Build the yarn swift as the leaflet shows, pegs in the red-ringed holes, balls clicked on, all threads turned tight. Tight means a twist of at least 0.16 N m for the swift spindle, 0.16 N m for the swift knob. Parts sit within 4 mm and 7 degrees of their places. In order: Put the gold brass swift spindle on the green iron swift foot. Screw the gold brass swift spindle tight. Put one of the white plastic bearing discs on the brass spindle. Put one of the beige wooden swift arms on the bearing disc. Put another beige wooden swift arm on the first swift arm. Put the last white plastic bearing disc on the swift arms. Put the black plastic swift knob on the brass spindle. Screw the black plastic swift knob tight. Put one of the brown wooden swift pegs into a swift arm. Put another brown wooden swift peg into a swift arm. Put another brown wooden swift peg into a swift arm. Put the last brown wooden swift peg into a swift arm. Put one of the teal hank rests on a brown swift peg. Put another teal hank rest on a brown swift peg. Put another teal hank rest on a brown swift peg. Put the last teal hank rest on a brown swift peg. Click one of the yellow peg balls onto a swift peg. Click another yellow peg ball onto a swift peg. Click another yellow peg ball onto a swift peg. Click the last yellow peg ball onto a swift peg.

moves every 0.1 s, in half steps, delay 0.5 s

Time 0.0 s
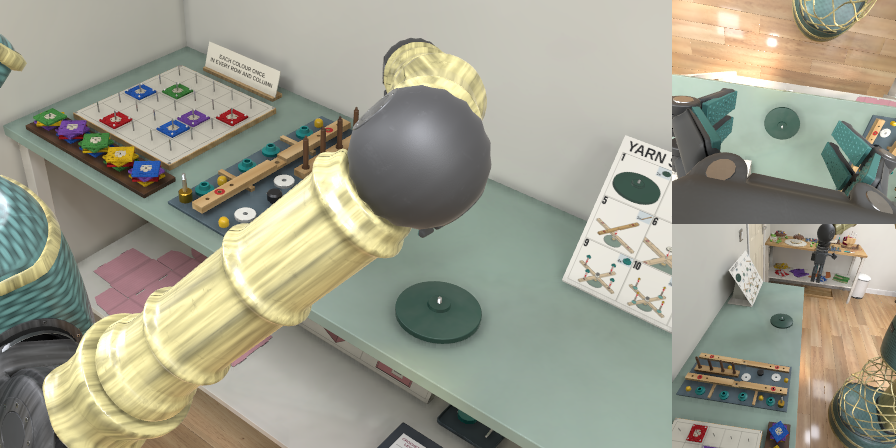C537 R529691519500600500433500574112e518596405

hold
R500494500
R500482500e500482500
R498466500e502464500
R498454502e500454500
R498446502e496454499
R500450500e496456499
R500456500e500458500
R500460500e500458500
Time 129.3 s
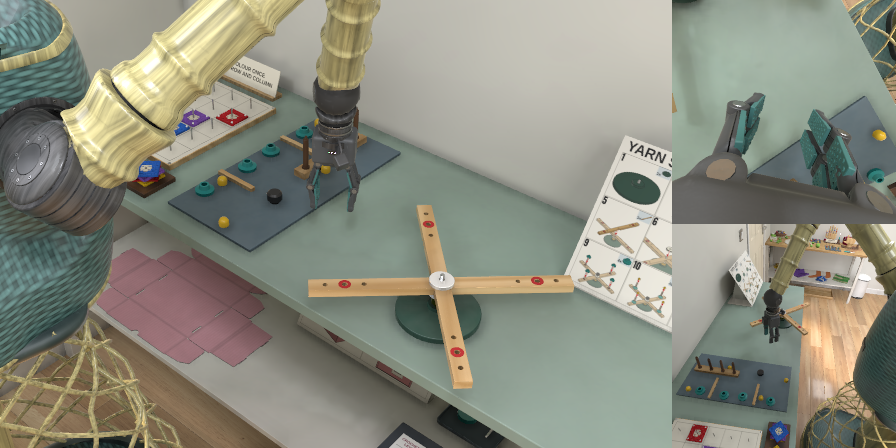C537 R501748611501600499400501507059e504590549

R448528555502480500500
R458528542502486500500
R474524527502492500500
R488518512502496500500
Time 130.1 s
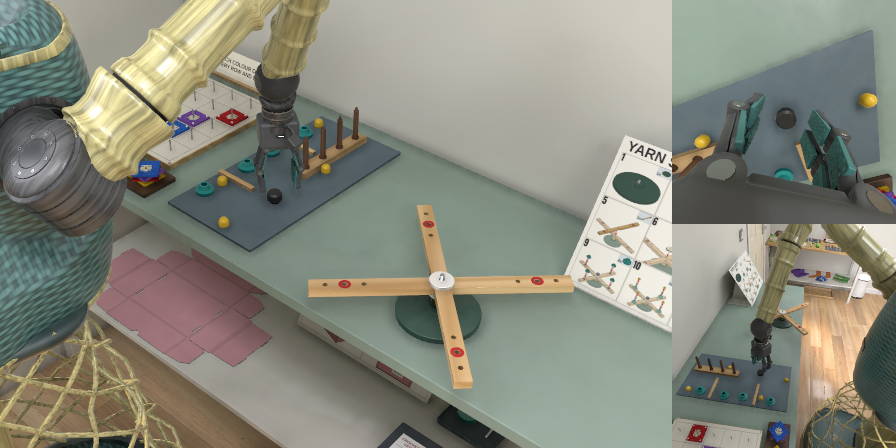C537 R474759639500600499403500475059e495602576

hold
hold
hold
hold
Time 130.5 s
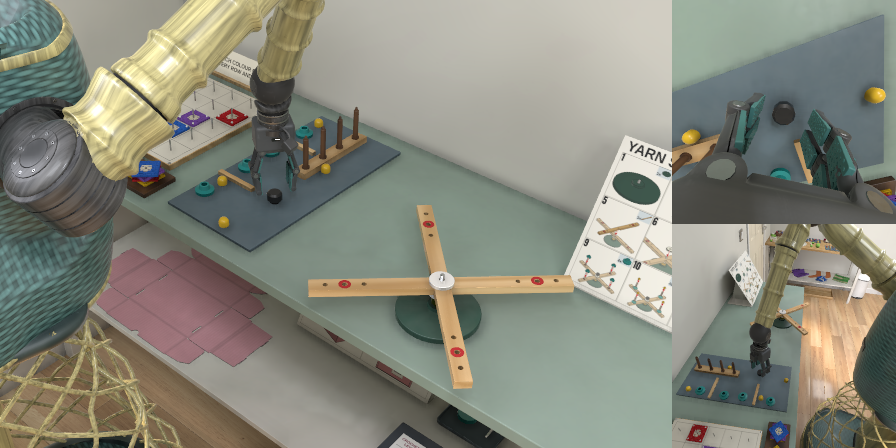C537 R473760640500600500403500474059e494603578

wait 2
R500500498
hold
R500500500
hold
R500510502500498500491e506512503
R500526502e504522513
R500536502e499524520
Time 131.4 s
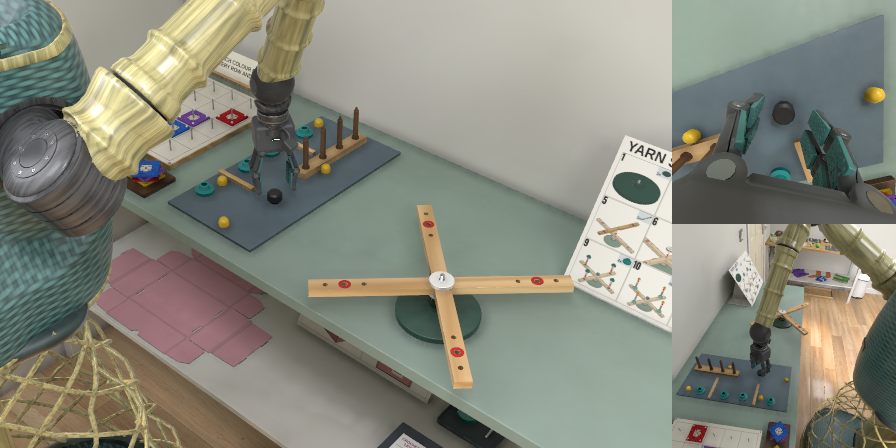C537 R474760640500600500403500474059e494602577

R500532500e497522520
R500520500
hold
hold
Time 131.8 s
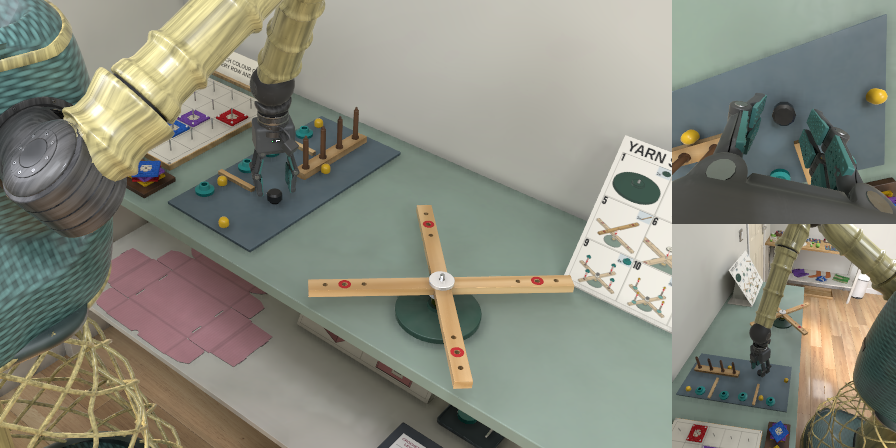C537 R474762640500600500404500473050e495603578

R498500500
hold
R500500500500500500460
R500500500500500500460
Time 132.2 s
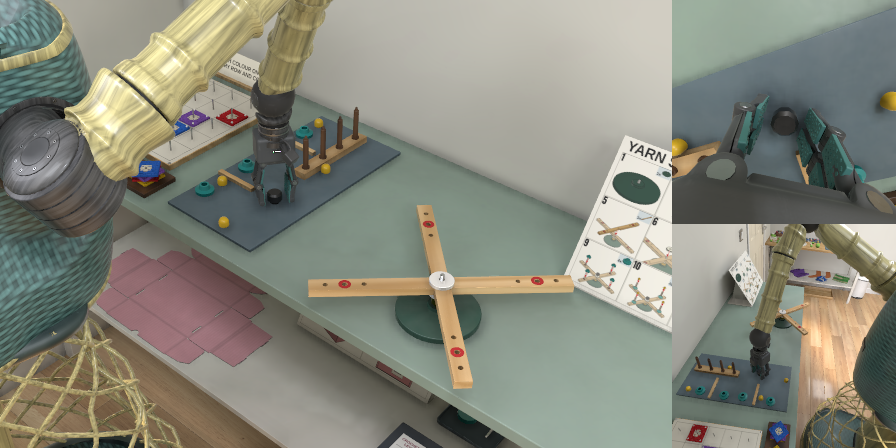C537 R474768640500600500404500474050e495608581

R500500500500500500460
R500500500500500500470
hold
hold
hold
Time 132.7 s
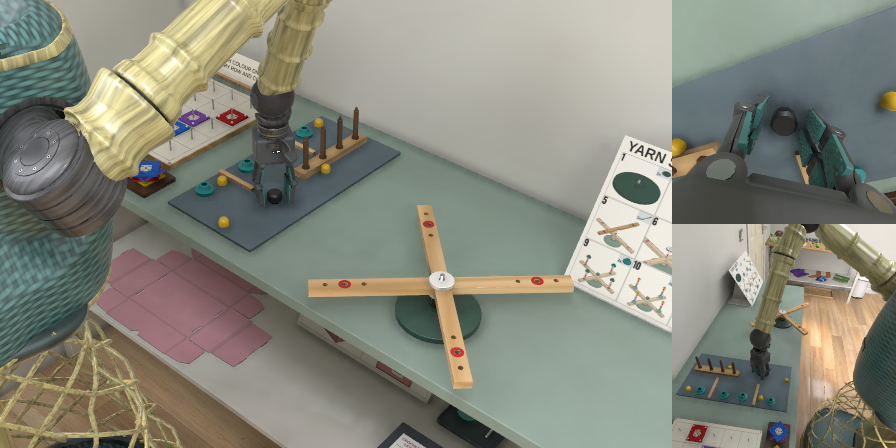C537 R474768640500600500404500474040e495608581

hold
R505486493500496500500
R514472484500490500500
R529460466500482500500
R544456450500474500500
R555460437500468500500e556480409
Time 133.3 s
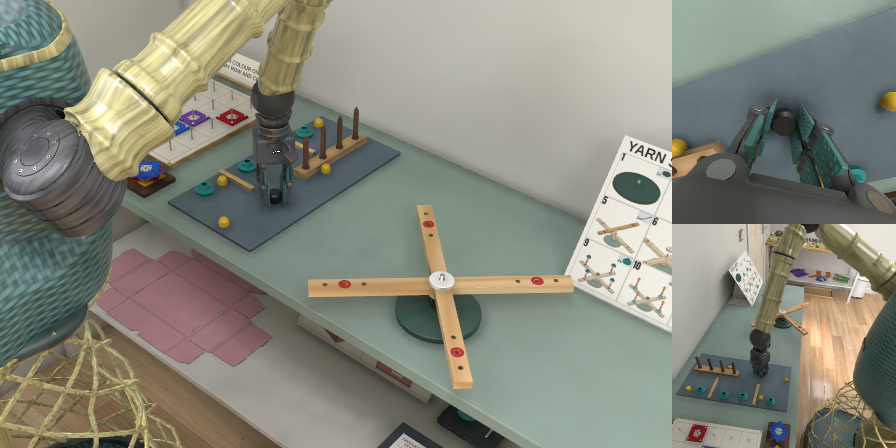C537 R474768640500600500404500474029e495608581

R563468430498462500500e563490400
R565474427498460500500
R565478427500460500500
R563478426500462500500e550498394
